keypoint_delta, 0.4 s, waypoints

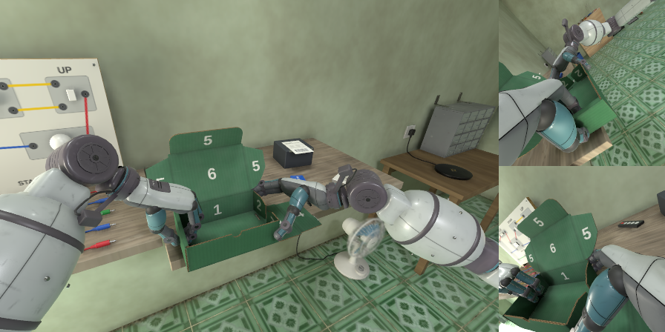R 41 390 493, -80 46 -39, -44 0 90, 119, tips 18 -19 148, 30 144 144, 7 136 153. L -145 395 413, 5 99 12, -90 9 -43, 4, tips 22 -46 152, 29 -69 153, 6 -70 154. Base. Camera 1250, 1 46 89, 100 -2 0

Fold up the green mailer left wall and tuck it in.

R499500500501500499501500499t500506502i500499501m500495501 L511501505485498493477503490t503473489i500515494m500508497 B500500500
